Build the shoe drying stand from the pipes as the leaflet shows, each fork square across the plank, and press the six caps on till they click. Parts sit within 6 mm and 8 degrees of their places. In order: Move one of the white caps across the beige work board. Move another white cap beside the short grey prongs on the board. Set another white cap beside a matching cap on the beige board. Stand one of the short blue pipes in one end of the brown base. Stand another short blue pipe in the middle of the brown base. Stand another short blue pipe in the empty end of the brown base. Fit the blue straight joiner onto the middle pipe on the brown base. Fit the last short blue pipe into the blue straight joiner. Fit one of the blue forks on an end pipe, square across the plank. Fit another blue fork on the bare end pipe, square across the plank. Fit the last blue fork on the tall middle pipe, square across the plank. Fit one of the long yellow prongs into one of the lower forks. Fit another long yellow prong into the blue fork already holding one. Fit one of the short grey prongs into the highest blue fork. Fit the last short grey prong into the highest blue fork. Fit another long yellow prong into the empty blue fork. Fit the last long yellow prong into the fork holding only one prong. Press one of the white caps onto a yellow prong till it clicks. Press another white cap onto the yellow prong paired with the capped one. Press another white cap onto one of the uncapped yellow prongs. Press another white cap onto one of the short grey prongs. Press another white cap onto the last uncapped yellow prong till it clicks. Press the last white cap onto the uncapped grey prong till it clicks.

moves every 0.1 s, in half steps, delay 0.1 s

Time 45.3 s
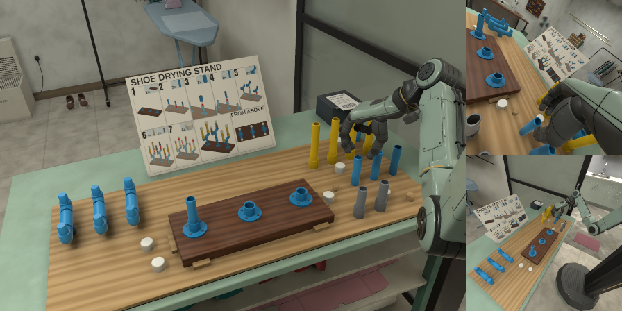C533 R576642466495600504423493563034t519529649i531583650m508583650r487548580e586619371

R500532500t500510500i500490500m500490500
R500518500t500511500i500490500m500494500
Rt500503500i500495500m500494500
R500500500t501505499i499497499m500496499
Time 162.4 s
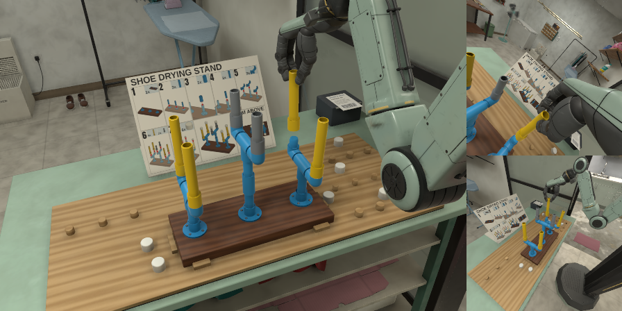C533 R531582457495600508448491585010t520542647i531573650m507569649r487552568e568591374

hold
hold
R503510499
R504520498499500502500
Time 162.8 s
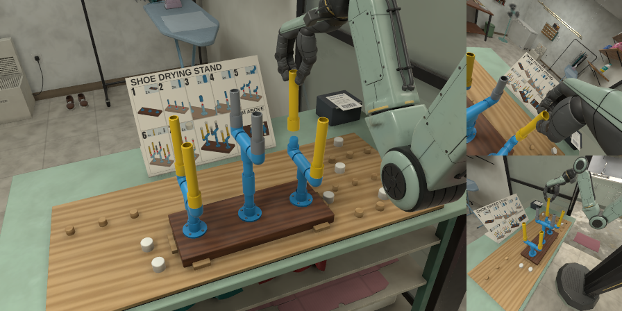C533 R531583457495600508448491585010t520542647i531573650m507569649r487552568e568592373

R505524496499500504500
R505522496
R504520498
R502520501
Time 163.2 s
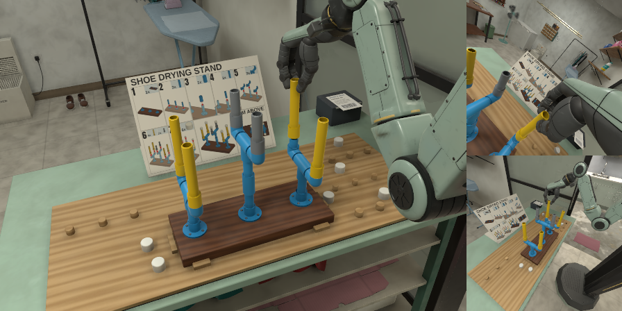C533 R532588457493600507448490585010t520542647i531573650m507569649r487552568e570593369

R498524503
R496528507
R496528507502500501500t502525490i497483493
R497526505
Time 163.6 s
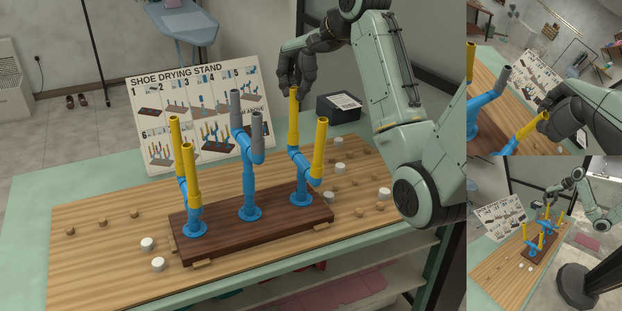C533 R531594458493599508448490585010t520542647i531573649m507569649r487552568e571594366

R498516503
hold
hold
hold
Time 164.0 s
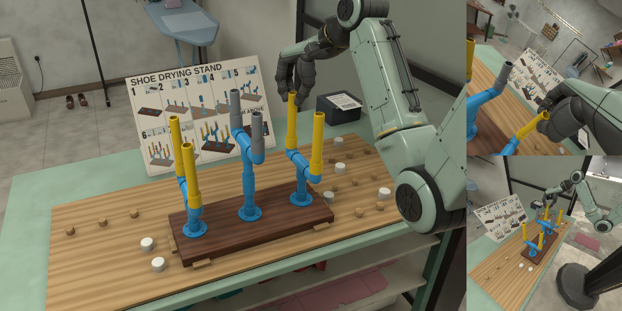C533 R531596458493599508448490585010t519542647i531572649m507569649r487552568e571594365

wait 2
Rt503523491i497485494
R500498500t501511497i499493498m500495498
Rt500499500i500501500m500501500
R500496500
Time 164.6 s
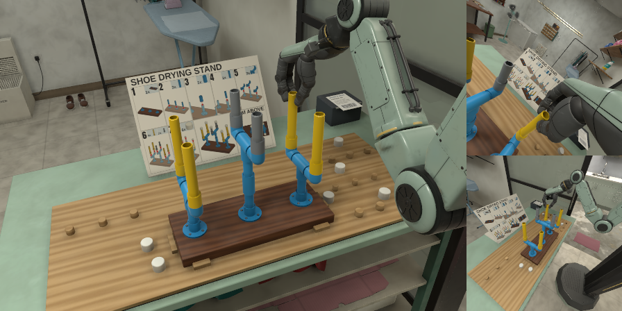C533 R531595458493599508448489585011t519541648i531573649m507570649r487552568e571594365

R500496500m500501500
R500492500t500500499i500501500
R500476500t500499500i500502500m500502500
R504460505500502500500t500494500i500506500m500507500r500499502
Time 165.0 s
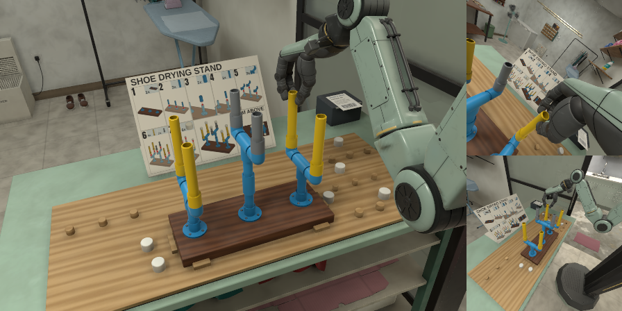C533 R531594458493599508448490585015t519539647i531575650m507571649r487552568e571594366

R521462526498506499500t501489501i499510500m500511500r500498506
R538476550498510499500t501488501i499511500m501513501r500497508
R547510566498514499500t500491501r500498508
R549544570498514499500i500503500
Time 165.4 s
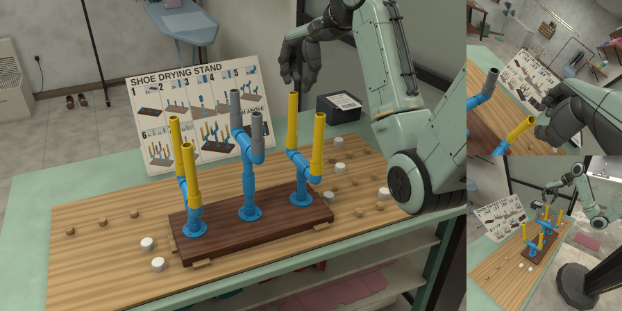C533 R537588466494600508453490588038t519528648i530586650m508584650r487549575e571591375

R547564566499512497500t500498500r500500503
R545570562501512498500m500501500r500500502
R542572560501512498500
R543576558499512497500
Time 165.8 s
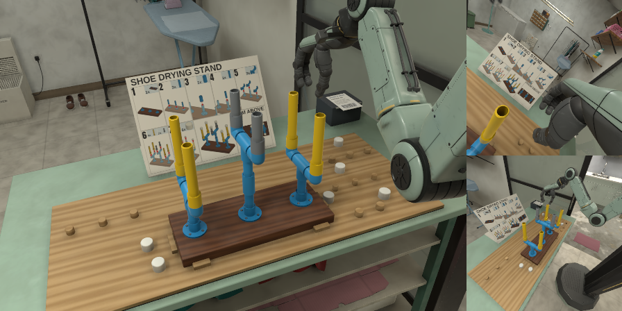C533 R547601480495600506462492592043t519525648i531588650m508587650r487549579e574590378

R543578558499514497500
R544578559501514498500
R543576558504514498500
R543574558504516498500
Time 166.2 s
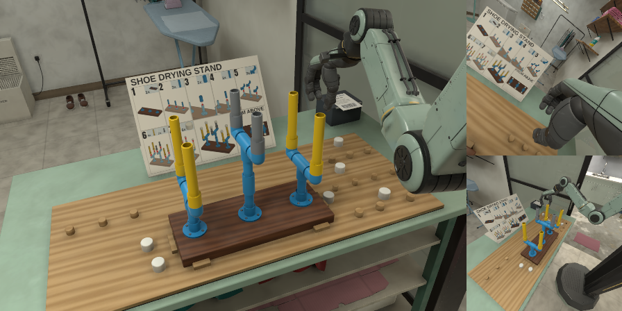C533 R556618493497600505471494595043t519525648i531588650m508587650r487549580e576588382

R546574557501518498500
R548574557503518499500
R548574557504520498500
R548574554504522498500
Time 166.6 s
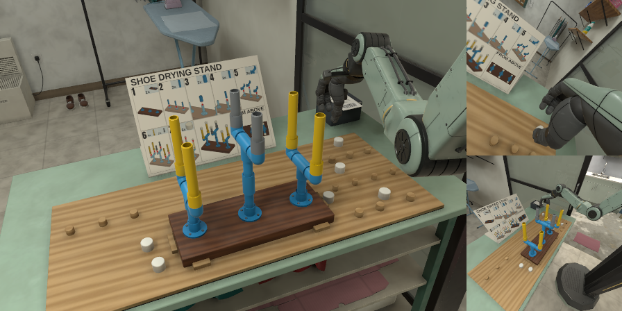C533 R567634506498600505483494598043t519525648i531588650m508587650r487549580e578584390

R541572547506520499500
R536570539506516499500
R527564528504512498500
R516554516504508498500
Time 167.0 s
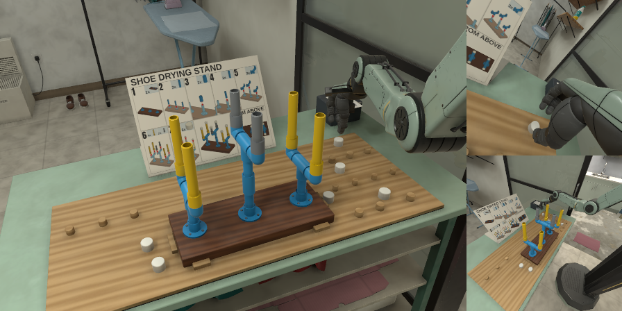C533 R576650516499600507497493600043t519525648i531588650m508587650r487549580e579578399

R507538504503504499500
R500516500503502499500
hold
hold
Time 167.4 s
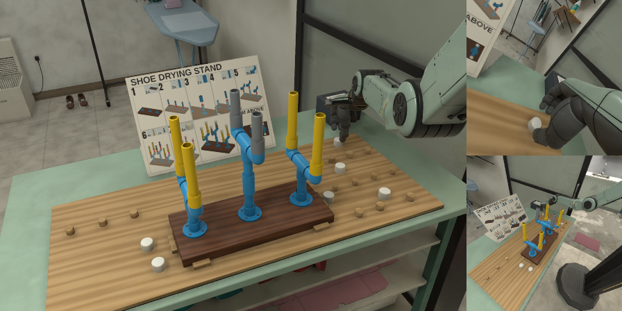C533 R577656518500600508500492600043t519525648i531588650m508587650r487549580e579577400

hold
hold
hold
R500516500t500502500i500499500m500498500
R500530500t500505500i500496500m500494500
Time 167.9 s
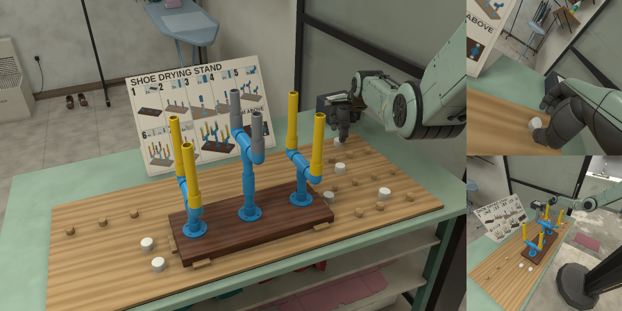C533 R577656518500600509500491600043t519525648i531588650m508587650r487549580e579577401

R500532500t500508500i500492500m500491500
R501528503t500510500i500490500m500495500
R500516500t500503500i500496500m500494500
Rt500503500i500496500
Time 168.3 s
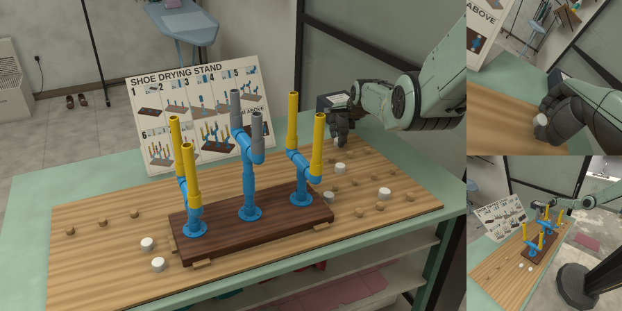C533 R577663518500600508500492600026t519534649i531579650m508579650r487549580e579574404

Rt500503499m500497499
Rt502516496i499492498m500493497r500500497
Rt503527491i498487496m500488494
R499496502t503525491r500500496
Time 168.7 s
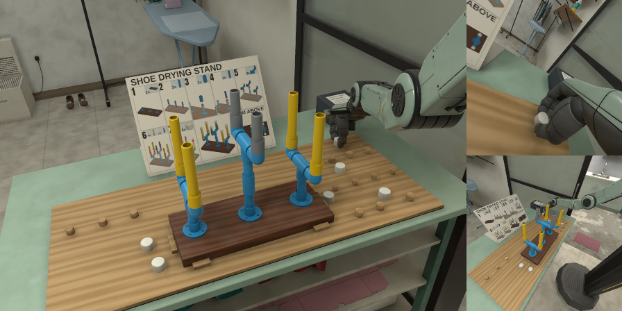C533 R577663518500600508500492600020t520537648i531577650m508575649r487549578e579574404

R499478502t502522492i498487496m499490496r500500497
R498458499t502520494i498488497m499491497r500500497
R494442491t501518495i499489497m499492498r500500497
R486434485t501516495m500493498r500501497
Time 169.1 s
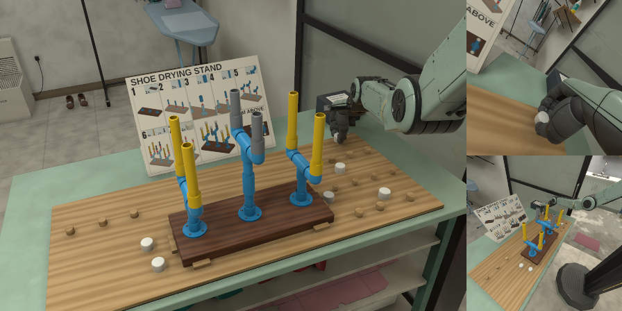C533 R577657518500600509500491600018t520538648i530577650m508575649r487549574e579578399

R482430480t501514496i499491498m500494498r500501497
R473428472t501511497i499493498m500496498r500501497
R466426465t501508498i499495499m500497499r500501497
R457424456t500507498r500501497
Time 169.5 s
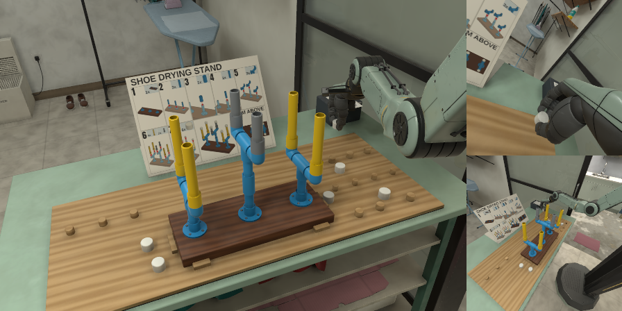C533 R572641512500600509500491600019t520538648i531577650m508575649r487550570e577584390

R453422449t500506498m500498499r500501498
R453422444499498502500r500501499
R453422444
R453422444t501509498m500497499
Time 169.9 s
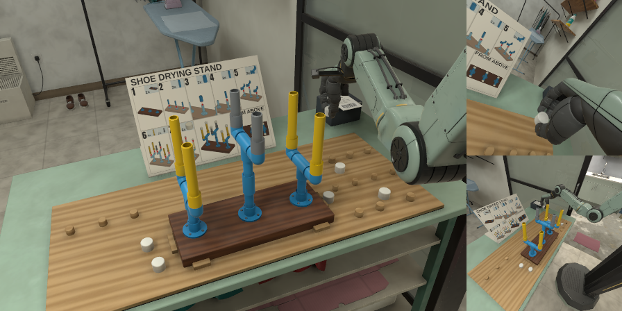C533 R562624501500599510499490599020t519536648i531576650m508575649r487551567e573589381

R453422444t502511497i499494498m500496499
R454422443t502512497
R456422441i499493498m500495499
R454422440
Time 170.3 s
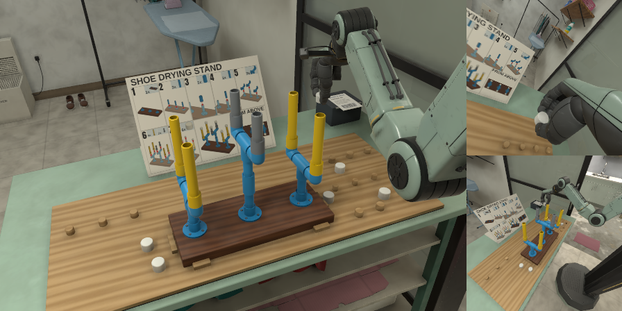C533 R552607488500599510499490599019t519537648i531576650m508575649r487552567e570591376

R454424440
R453426437
R452428436t501510497m500497498
R449438432496498499500
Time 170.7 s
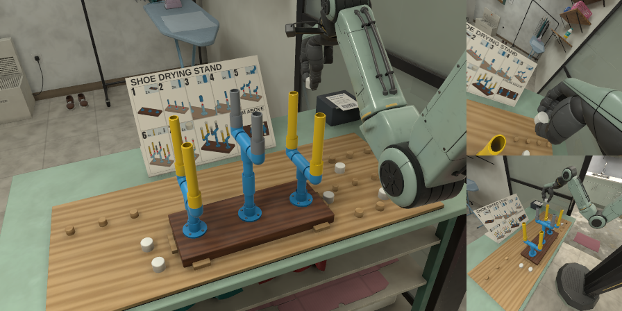C533 R542590474500599510499490599019t520537648i531576650m508575650r487552567e566591375

R446450430
R453476441t501511498i498493498m500496499
R464502456t501512497
R481512478i498492498
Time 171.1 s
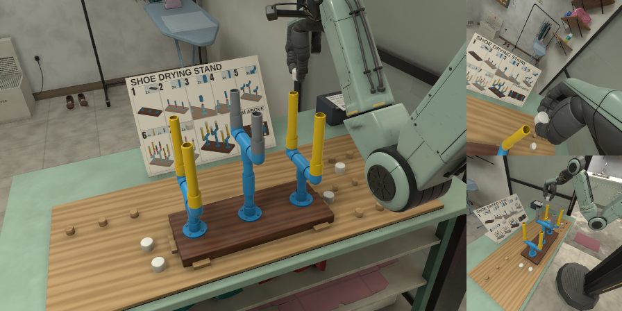C533 R532582460500600509498491600019t519537648i531576650m508575649r487552567e562591372

R495506494i499493498
Rt501510498
Rt501509498m500497499
Ri499494498
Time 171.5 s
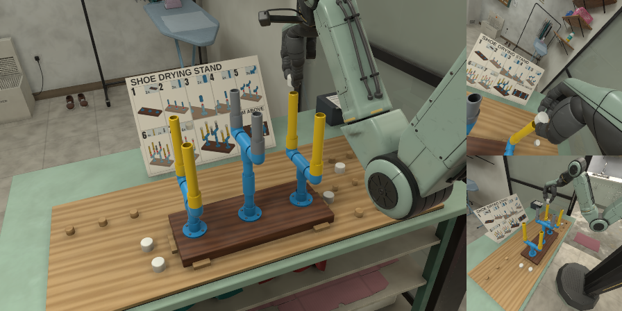C533 R531583459500600508498492600020t519537648i531576650m508575650r487552567e561591371

R498500499t501508498m500498499
hold
Ri499495499
hold
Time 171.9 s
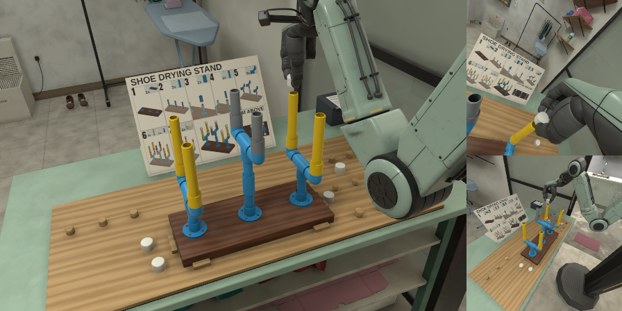C533 R530583458500600508498492600020t519537648i531576650m508575649r487552567e561591371

hold
R498508499
R499514497
R499516497
